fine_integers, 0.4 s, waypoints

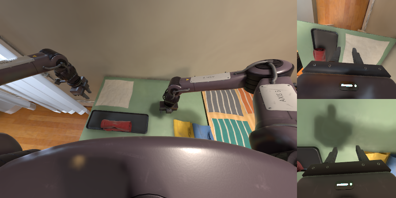R 397 -121 842, 0 0 -100, 0 -100 0, 60. L 479 409 940, 0 -1 -100, 100 0 0, 37. Base. Head 0 60. Camera 127 7 1508, 49 0 -87, 0 -100 0
39712,-12079,84223,-31404,-20,56,5953,47850,40942,94025,22195,22168,-65,3701,0,0,0,10,10506

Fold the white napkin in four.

39523,-12360,84261,-31369,-10,20,5953,47698,40611,94278,22207,22158,7,3701,1859,2019,162,7,10487
